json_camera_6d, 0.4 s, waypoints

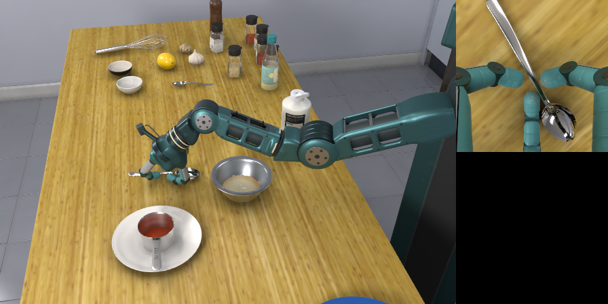R -168 59 1307, -24 53 81, 87 -26 42, 21, tips 0 -19 137, 17 10 136, -16 9 136. Camera 1749, 0 -80 -61
{"arm": {"position": [-0.168, 0.059, 1.307], "rotation": [-0.432, -0.809, 0.400, 0.870, -0.255, 0.422], "gripper": 0.021, "thumb": [0.000, -0.019, 0.137], "index": [0.017, 0.010, 0.136], "middle": [-0.016, 0.009, 0.136]}}

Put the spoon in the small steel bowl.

{"arm": {"position": [-0.168, 0.061, 1.310], "rotation": [-0.432, -0.809, 0.400, 0.870, -0.256, 0.422], "gripper": 0.011, "thumb": [0.000, -0.012, 0.137], "index": [0.013, 0.007, 0.137], "middle": [-0.012, 0.007, 0.136]}}
